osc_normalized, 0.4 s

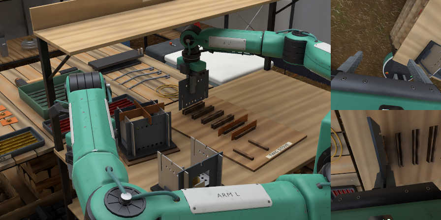R 774 -355 104, 0 0 -100, -98 21 0, 3. L 579 348 226, 0 0 -100, 0 -100 0, 110. Base. Camera -44 914 820, 53 -71 -47, -81 -59 -2

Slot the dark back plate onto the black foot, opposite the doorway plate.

[-0.261, 0.268, 0.041, 0.000, 0.000, 0.000, 1.00, 0.000, 0.000, 0.000, 0.000, 0.000, 0.000, -1.00, 0.000, 0.000, 0.000]
